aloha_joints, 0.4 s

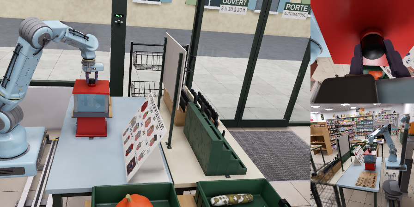R joints 18 20 64 105 -42 79 -73, 415 230 1105, -1 0 -100, 97 23 -1, 35. Torso joints 504. Base. Camera 422 -1161 1625, 23 88 -42, 97 -22 9
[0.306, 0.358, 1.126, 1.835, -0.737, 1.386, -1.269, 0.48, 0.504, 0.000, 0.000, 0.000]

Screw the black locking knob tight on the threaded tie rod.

[0.145, 0.315, 0.920, 1.811, -0.648, 1.354, -0.473, 0.01, 0.504, 0.000, 0.000, 0.000]
